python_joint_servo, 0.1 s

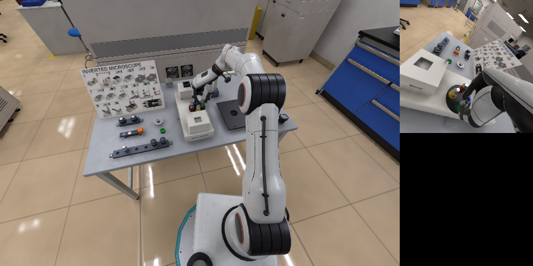R joints -7 44 64 13 88 -125, 701 210 838, 0 0 -100, -8 100 0, 14, tips 18 41 176, 25 88 178, 10 64 99, -14 59 88, -31 57 79. Torso joints 377. Base. Camera 16 163 1435, 59 5 -80, 9 -100 0
arm.servo_j([-0.117, 0.771, 1.122, 0.223, 1.535, -2.187])
arm.gripper.move(0.014)
arm.move_thumb(0.018, 0.041, 0.176)
arm.move_index(0.025, 0.088, 0.178)
arm.move_middle(0.010, 0.064, 0.099)
arm.move_ring(-0.014, 0.059, 0.088)
arm.move_little(-0.031, 0.057, 0.079)
torso.move(0.377)
base.move(0.000, 0.000, 0.000)

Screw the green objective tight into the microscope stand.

arm.gripper.move(0.004)
arm.move_thumb(0.003, 0.049, 0.176)
arm.move_index(0.039, 0.081, 0.178)
arm.move_ring(-0.014, 0.059, 0.087)
arm.move_little(-0.030, 0.057, 0.079)
